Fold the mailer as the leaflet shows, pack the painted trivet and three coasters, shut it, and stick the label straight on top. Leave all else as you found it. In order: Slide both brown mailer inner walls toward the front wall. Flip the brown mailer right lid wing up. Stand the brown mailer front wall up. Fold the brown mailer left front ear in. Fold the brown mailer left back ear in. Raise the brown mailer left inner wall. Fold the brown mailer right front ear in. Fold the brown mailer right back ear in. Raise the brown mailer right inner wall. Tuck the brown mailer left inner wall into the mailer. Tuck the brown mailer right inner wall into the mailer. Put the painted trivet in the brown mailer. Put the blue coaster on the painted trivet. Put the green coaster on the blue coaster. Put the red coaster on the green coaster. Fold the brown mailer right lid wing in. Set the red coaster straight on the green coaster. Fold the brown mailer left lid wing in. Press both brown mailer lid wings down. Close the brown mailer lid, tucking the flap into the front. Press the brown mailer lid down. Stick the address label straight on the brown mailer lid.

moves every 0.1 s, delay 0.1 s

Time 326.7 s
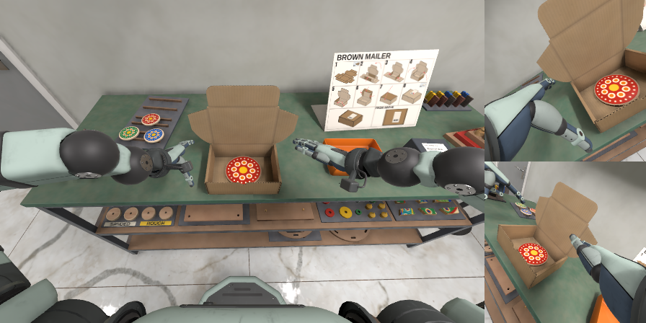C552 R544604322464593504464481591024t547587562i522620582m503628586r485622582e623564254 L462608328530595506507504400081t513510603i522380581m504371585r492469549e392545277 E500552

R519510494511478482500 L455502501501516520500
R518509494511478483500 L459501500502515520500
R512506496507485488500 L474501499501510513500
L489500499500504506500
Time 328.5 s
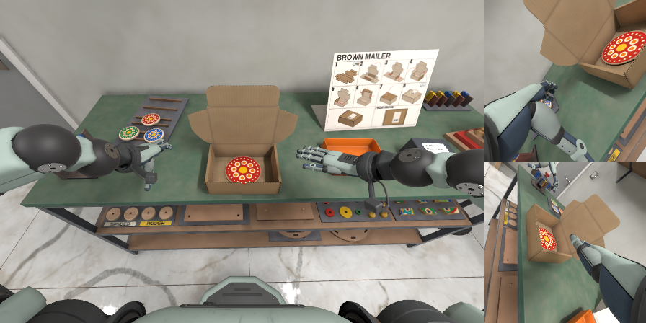C552 R553608321487598513431482570024t547587562i522620582m503628586r485622582e625568249 L441609329501600505482505402081t512530590i518390589m504389591r490397593e382551266 E500552

B501502498
B507510492
B515523482
Lr500499499 B523535473
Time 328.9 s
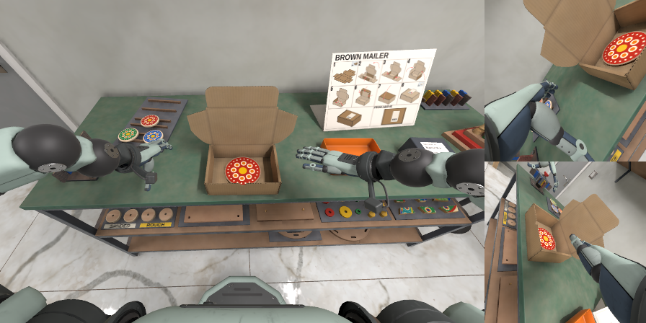C552 R552608321487598513431481570024t547587562i522620582m503628586r485622582e624568251 L441609330500600505482505402081t513531589i518390590m504389591r490390588e381551266 E500552

B529543467
B531547465
B529544466
B524536472
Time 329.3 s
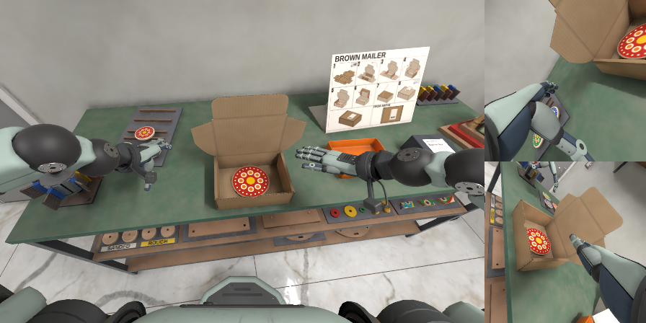C552 R553608321487598512431482570024t547587562i522620582m503628586r485622582e627567249 L442610329501600504482505402081t513531589i518390590m504389591r490389588e385551263 E500552

B518526480
B509513490
hold
hold
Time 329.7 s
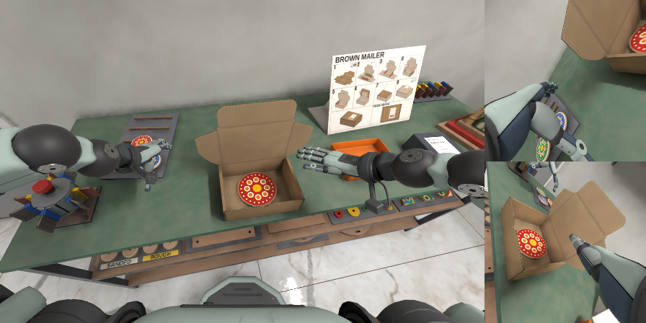C552 R554608320487598512431482570024t547587562i522620582m503628586r485622582e626568248 L442610328501600504482505402081t513531589i518390590m504389591r490389588e384551265 E500552

hold
hold
hold
hold
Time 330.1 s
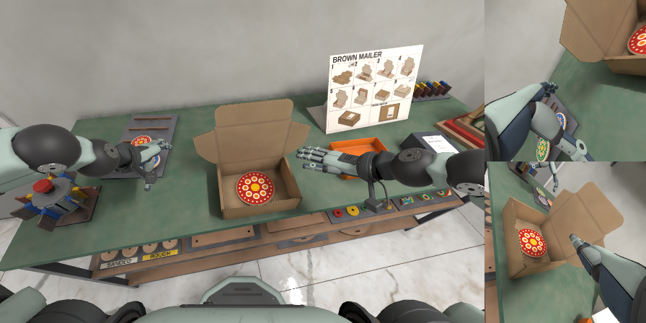C552 R553608321487598513431482570024t547587562i522620582m503628586r485622582e624568249 L441609329501600505482505402081t513531589i518390590m504389591r490389588e382551266 E500552

hold
hold
L488502511499500500500t500498502i500503502m499503502r500503503
L475506524t500494505i500506505m499507505r500506505
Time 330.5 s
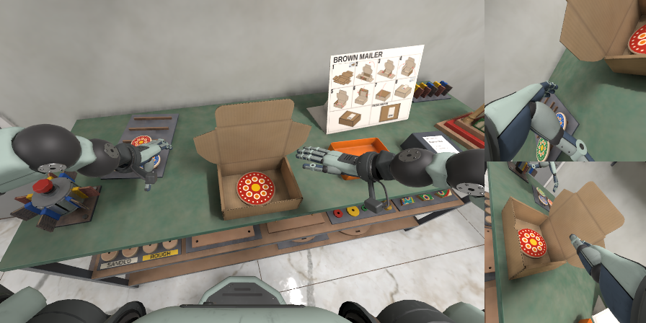C552 R553608321487598513431482570024t547587562i522620582m503628586r485622582e624568249 L441609329501600505482505402081t513531589i518390590m504389591r490389588e382551266 E500552

L467508531499500500500t500491508i500509508m500510508r500510507
L464508534499500501500t500490508i500511508m500511508r500511508
L465508534499500501500t500492506i500505504m500505504r500505504
L467509532499500500500t500495503i500506503m500505503r500504503
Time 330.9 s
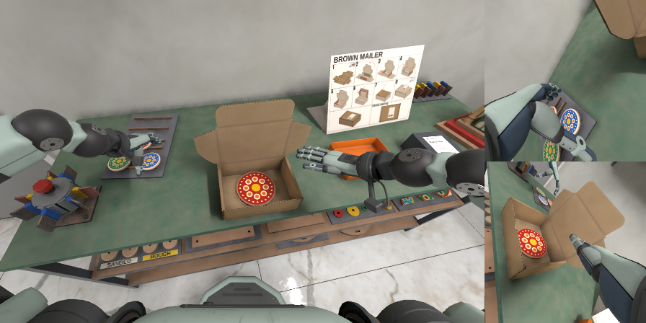C552 R553608321487598513431482570024t547587562i522620582m503628586r485622582e625568249 L427613343500600502482502402081t513522597i518400598m503400599r490399596e381555266 E500552

L471512528499500500500m500501501r500503502
L477515523499500501500t500496501i500510504m500506502
L487521516t500504497i500501501m500502501
L495524511t500502499
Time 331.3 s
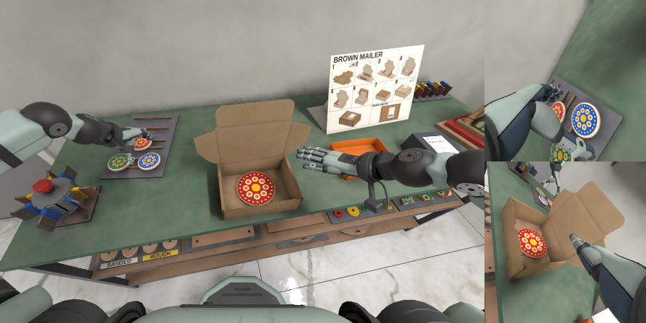C552 R553608320487598513431482570024t547587562i522620582m503628586r485622582e625568249 L416618355500600500481500402081t513517600i518407601m503404601r490403598e383557270 E500552

L499516505t500498501i500498499
L500505501t500486505i500507502m500504501
Lt500499500i500499500m500499500
Lt500502499m500499500
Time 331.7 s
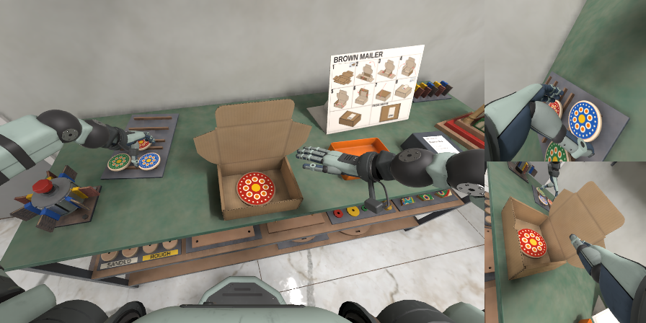C552 R553608320487598513431482570024t547587562i522620582m503628586r485622582e625568249 L416624357500600500481500402081t513512601i518408602m503406602r490403598e383559273 E500552

hold
Li500499499
hold
L501499500
hold
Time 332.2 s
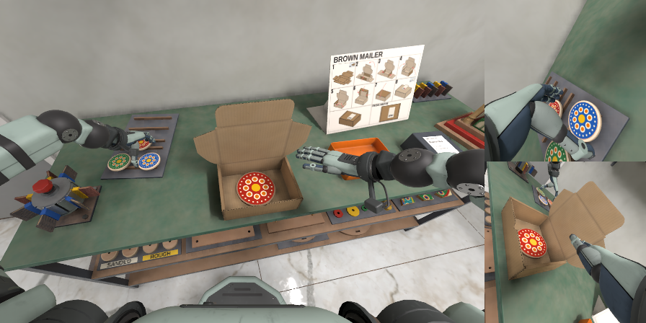C552 R553608320487598513431482570024t547587562i522620582m503628586r485622582e625568249 L416624357500600500482500402081t513517599i518404600m503404602r490403598e383559273 E500552

hold
hold
L500514500501498499500t500497502i500502502m500503502r500503502
L500528501502496499500i500501500m500502500
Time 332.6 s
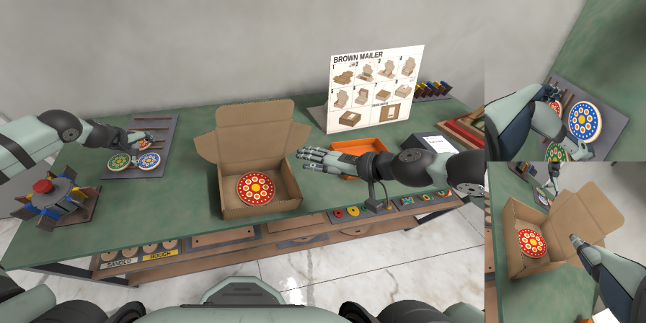C552 R553608320487598513431482570024t547587562i522620582m503628586r485622582e625568249 L416625358500600501482501402081t513517599i518404600m503404602r490403598e384558273 E500552

L499530500t500486504i500507502m500505501
L499522500501499500500t500499501i500502501m500501501
L500514499t500494502i500504502m500502501e500510503
L501509499t500487502i500508503m500504501
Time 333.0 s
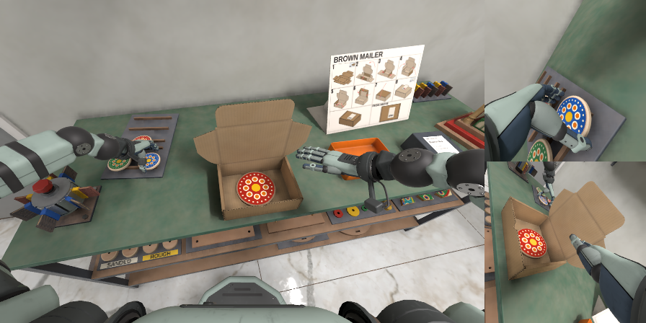C552 R553608320487598513431482570024t547587562i522620582m503628586r485622582e625568249 L416636359501600502485502401081t513510603i518408602m503407603r490406600e384563274 E500552

L500505499t500503499i500499500m500499500
Li500497499m500498500
Lt500511497
hold
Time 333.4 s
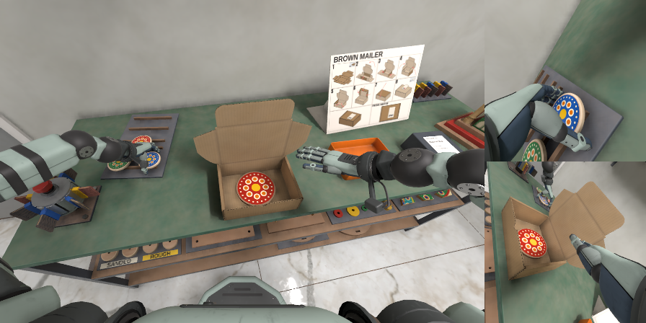C552 R553608320487598513431482570024t547587562i522620582m503628586r485622582e625568249 L416638359501600502485502401081t513511603i518409603m503407604r490406600e383565275 E500552

hold
L500500499
hold
L500501499
L500501499
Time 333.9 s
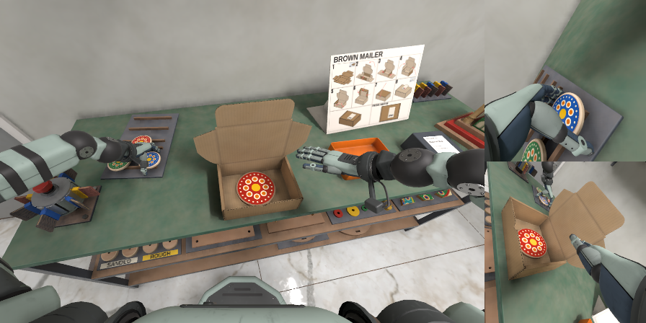C552 R553608320487598513431482570024t547587562i522620582m503628586r485622582e625568249 L416638359501600502485502401081t513514601i518408602m503407604r490406600e383565275 E500552

L500502499
hold
L500501499
hold
hold
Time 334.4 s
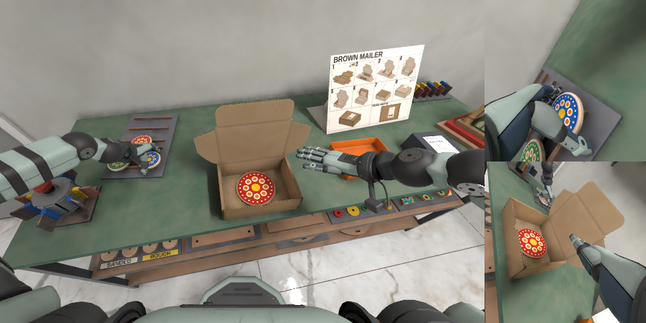C552 R553608321487598513431482570024t547587562i522620582m503628586r485622582e625568249 L416639359501600503485503401081t513514601i518408602m503407603r490406600e383565275 E500552

L500499499t500497502i500503502m500504502r500504502
L500498499t500494503i500506503m500507502r500508502
L500498499t500490503i500509503m500511502r500511502
Lt500489502i500511502m500513501r500511501
Lt499500500i500502500m500506500r500505500
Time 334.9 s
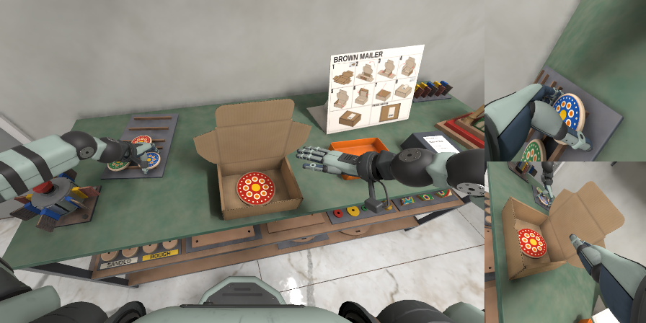C552 R553608320487598513431482570024t547587562i522620582m503628586r485622582e625568249 L416638359501600503485503401081t513508604i518414605m503413605r490415602e383565275 E500552

Lt500506498i500496499m500505500r499504500
Lt500496501i500501500m500500501r499504500
Lt500488502i500507501m500502500r500503500
Lt500482503i500511502m500503501
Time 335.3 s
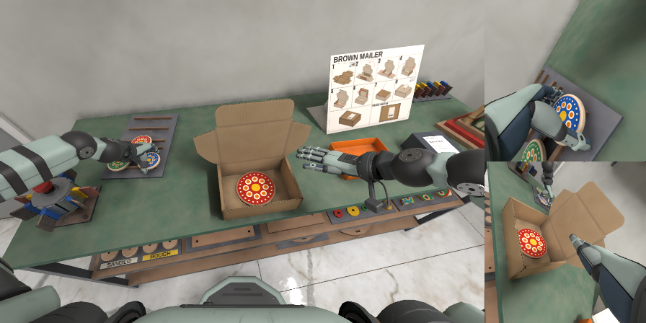C552 R553608320487598513431482570024t547587562i522620582m503628586r485622582e625568249 L416638359501600503485503401079t513508604i518415605m503418605r489421602e383565275 E500552

Lt500483502i500508501m500504500
Lt500485501m500504500r500503500
Lt500486501
Lt500487501m500504500
Lr501504500
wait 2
L500498499
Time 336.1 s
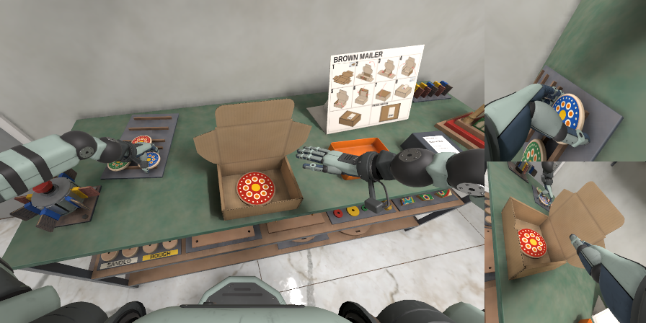C552 R553608321487598513431482570024t547587562i522620582m503628586r485622582e625568249 L416638359501600502485503401072t513503604i518418605m503419605r489420602e383565275 E500552

L500496499
L500492499
L501489499t499487501r500505501
L502485498
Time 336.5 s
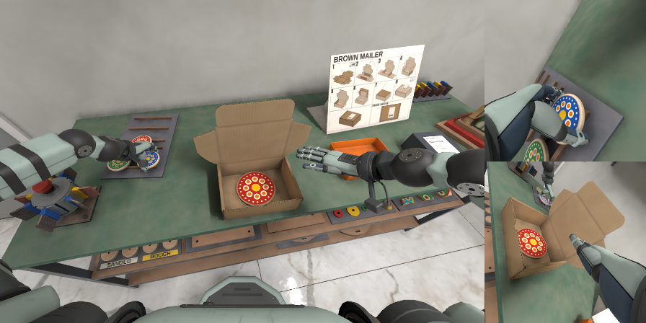C552 R553608320487598513431482570024t547587562i522620582m503628586r485622582e625568249 L416636358501600502485502401072t513503604i518418605m503419605r489420602e383564274 E500552

L503481497
L504479496
L505481495
L504488496
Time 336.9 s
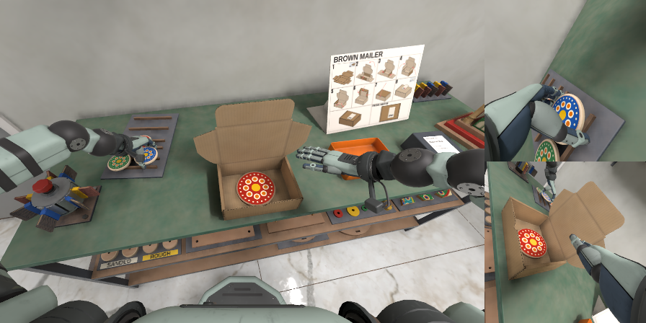C552 R553608320487598513431482570024t547587562i522620582m503628586r485622582e625568249 L417629357501600502485502401072t513503604i518418605m503419605r489420602e383561273 E500552

hold
hold
hold
L512494485500506500500
L524487471500512500500
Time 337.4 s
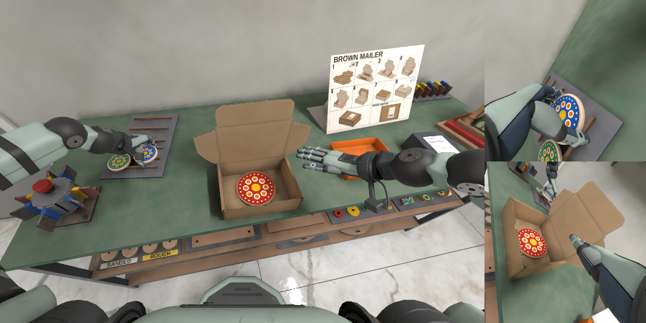C552 R553608320487598513431482570024t547587562i522620582m503628586r485622582e625568249 L418627357501600502485502401072t513503604i518418605m503419605r489420602e383560272 E500552

L531483462500515500500
L534483459500516499500
L534485460500515499500
L534488462500515500500
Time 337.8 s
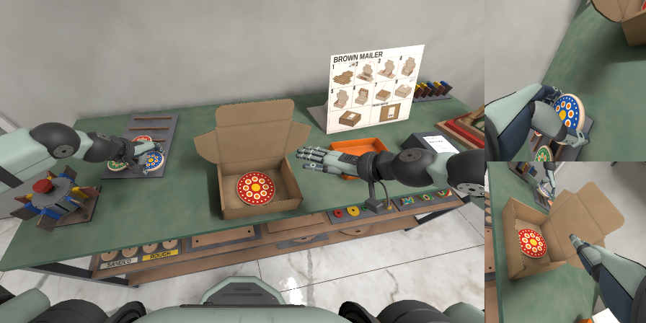C552 R553608320487598513431482570024t547587562i522620582m503628586r485622582e625568249 L430621343501600503466503406071t513503604i518418605m503419605r489420602e379559265 E500552

L536491467499515500500
L538493473499514500500e503496507
L542495479500514500500e509492516
L546497484500514499500
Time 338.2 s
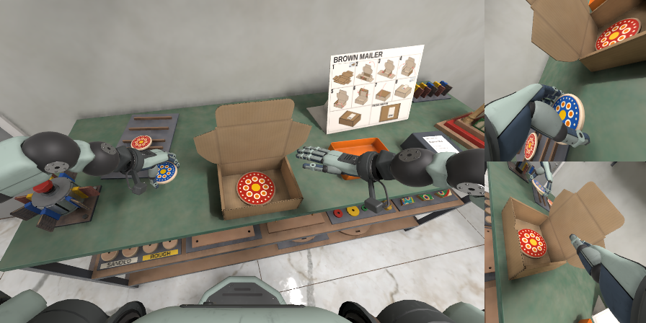C552 R553608321487598513431482570024t547587562i522620582m503628586r485622582e625568250 L445617329501600502447502415071t513503604i518418605m503419605r489420602e379558264 E500552

L549497489500514499500t498487501i499507501r501503500
L550498493499514500500
L549498496500514500500
L547498497500513499500
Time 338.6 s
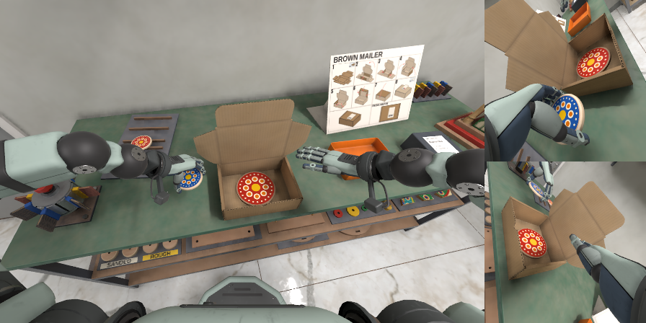C552 R553608321487598513431482570024t547587562i522620582m503628586r485622582e625568249 L465617323501600501430502428071t513503604i518419605m503419605r489420602e388551276 E500552

L545499499500508499500e533492531
L544500502e537493531
L544502506t500487502e541493529
L543502509e542495526
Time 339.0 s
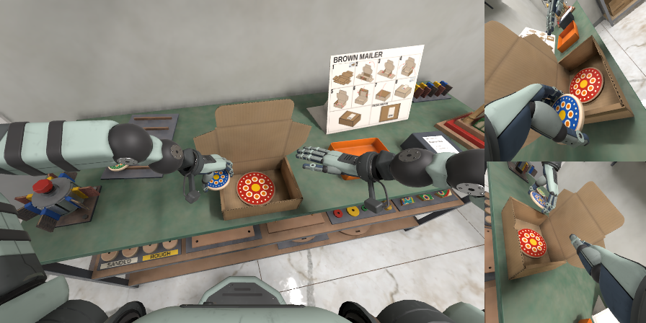C552 R553608321487598513431482570024t547587562i522620582m503628586r485622582e624568249 L485617323502600501422502438071t512503604i518419605m503419605r489420602e402547289 E500552

L541502510e540498522
L539502510e539499519
L534502509e535501515
L528501507e529502511
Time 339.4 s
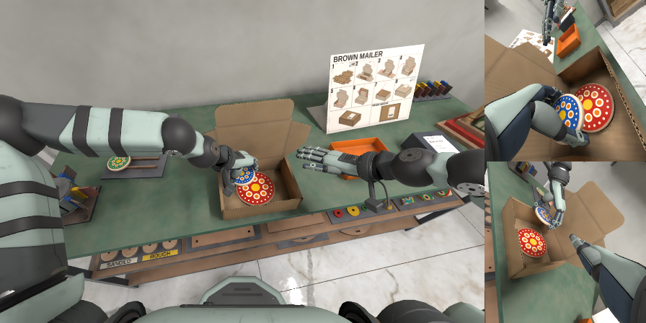C552 R553608320487598513431482570024t547587562i522620582m503628586r485622582e624567249 L503618327502600501422502437072t512503605i518419605m503419605r489420602e419545298 E500552

L516501503t501487501
hold
L499499499
L498499499501500500500
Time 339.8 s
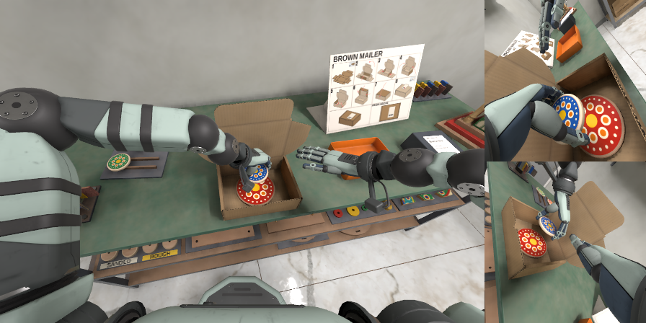C552 R553608320487598513431482570024t547587562i522620582m503628586r485622582e624567249 L511618329502600501422502437072t513503604i518419605m503419605r489420602e427545301 E500552

hold
hold
hold
hold
